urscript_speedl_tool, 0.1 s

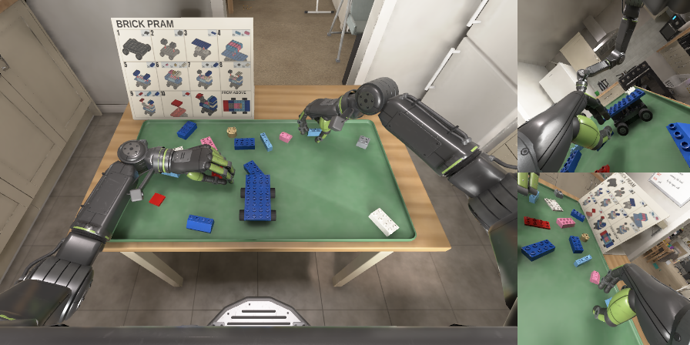R 152 513 491, -5 100 4, -70 -6 71, 32, tips 15 23 124, 24 70 125, 6 70 126, -10 40 66, -21 39 60. L -86 526 343, 69 72 -2, -72 70 2, 10, tips 16 -37 122, 23 -63 124, 6 -61 124, -10 -40 65, -21 -39 59. Base. Head 0 55. Camera 594, 0 82 57, 100 0 0

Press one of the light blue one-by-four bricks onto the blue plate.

speedl(in_tool([-0.126, 0.061, 0.002, 0.12, -0.03, 1.29]), a=5) # right
rq_move(170) # right
set_thumb([0.000, 0.000, 0.000]) # right
set_index([0.000, 0.000, 0.000]) # right
set_middle([0.000, 0.000, 0.000]) # right
set_ring([0.000, 0.000, 0.000]) # right
set_little([0.000, 0.000, 0.000]) # right
speedl(in_tool([0.000, 0.000, 0.000, 0.00, 0.00, 0.00]), a=5) # left
rq_move(218) # left
set_thumb([0.000, 0.000, 0.000]) # left
set_index([0.003, -0.015, 0.001]) # left
set_middle([0.000, 0.000, 0.000]) # left
set_ring([0.000, 0.000, 0.000]) # left
set_little([0.000, 0.000, 0.000]) # left
set_base([0.000, 0.000, 0.00])
set_head([0.00, 0.00])
